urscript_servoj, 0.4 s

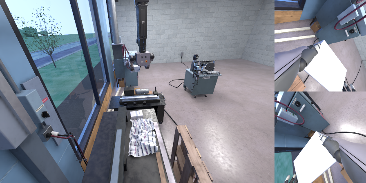R joints 30 -5 84 30 -76 81, 661 -87 1054, 21 94 -25, 61 -33 -72, 30, tips 56 104 74, 30 143 97, 5 154 101, -20 145 97, -44 122 85. L joints 30 -6 84 29 -76 81, 661 82 1055, 21 -95 -25, -61 -33 72, 30, tips 56 -104 74, 30 -143 97, 5 -154 101, -20 -144 97, -44 -122 85. Torso joints 564. Base. Camera -2298 761 1922, 85 -23 -48, -28 -96 -4
servoj([0.5213, -0.0933, 1.4690, 0.5155, -1.3336, 1.4208]) # right
rq_move(175) # right
set_thumb([0.056, 0.104, 0.074]) # right
set_index([0.030, 0.143, 0.097]) # right
set_middle([0.005, 0.154, 0.101]) # right
set_ring([-0.020, 0.145, 0.097]) # right
set_little([-0.044, 0.122, 0.085]) # right
servoj([0.5252, -0.1036, 1.4649, 0.5066, -1.3342, 1.4169]) # left
rq_move(176) # left
set_thumb([0.056, -0.104, 0.074]) # left
set_index([0.030, -0.143, 0.097]) # left
set_middle([0.005, -0.154, 0.101]) # left
set_ring([-0.020, -0.144, 0.097]) # left
set_little([-0.044, -0.122, 0.085]) # left
set_torso([0.564])
set_base([0.000, 0.000, 0.0000])

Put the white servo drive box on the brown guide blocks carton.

servoj([0.5497, -0.0905, 1.4259, 0.6638, -1.3291, 1.3720]) # right
rq_move(215) # right
set_index([0.028, 0.126, 0.113]) # right
set_middle([0.005, 0.125, 0.124]) # right
set_ring([-0.018, 0.130, 0.111]) # right
set_little([-0.044, 0.122, 0.086]) # right
servoj([0.5534, -0.0988, 1.4201, 0.6565, -1.3289, 1.3681]) # left
rq_move(216) # left
set_index([0.027, -0.123, 0.114]) # left
set_middle([0.005, -0.125, 0.123]) # left
set_ring([-0.018, -0.130, 0.110]) # left
set_little([-0.044, -0.121, 0.086]) # left
set_torso([0.523])
